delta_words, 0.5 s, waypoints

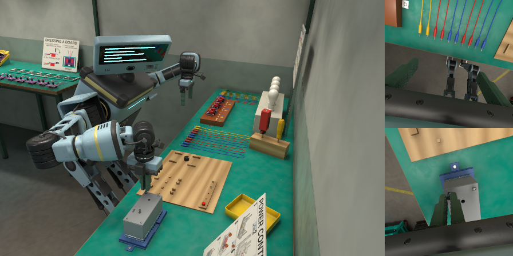R -140 620 801, 0 100 0, 95 0 -32, 8. L -10 521 1444, 1 100 0, -31 1 -95, 110. Base. Camera 732, 2 43 90, 100 -4 0

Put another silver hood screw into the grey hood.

R down 5 near 1 tipaway 0 close 8 L right 0 tipleft 1 B500500500
